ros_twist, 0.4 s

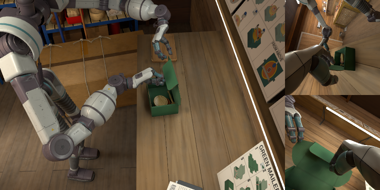R 657 -40 179, 79 16 -59, 57 13 81, 0, tips 20 47 153, 26 61 154, 9 54 87. L 677 188 183, 48 -49 -73, 56 81 -18, 47, tips 21 -25 154, 34 -92 155, 9 -92 155. Base. Camera 694 -1173 1278, -9 68 -73, 100 7 -5

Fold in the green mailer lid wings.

right_twist: {linear: {x: -0.026, y: -0.010, z: 0.018}, angular: {x: 0.00, y: 0.00, z: 0.00}}
right_gripper: {position: 0.000}
right_thumb: {thumb_x: 0.001, thumb_y: -0.005, thumb_z: 0.001}
right_index: {index_x: 0.000, index_y: 0.007, index_z: 0.001}
right_middle: {middle_x: 0.000, middle_y: 0.000, middle_z: 0.001}
left_twist: {linear: {x: 0.000, y: 0.000, z: 0.000}, angular: {x: 0.00, y: 0.00, z: 0.00}}
left_gripper: {position: 0.047}
left_thumb: {thumb_x: 0.000, thumb_y: 0.000, thumb_z: 0.000}
left_index: {index_x: 0.000, index_y: 0.000, index_z: 0.000}
left_middle: {middle_x: 0.000, middle_y: 0.000, middle_z: 0.000}
cmd_vel: {linear: {x: 0.000, y: 0.000}, angular: {z: 0.000}}
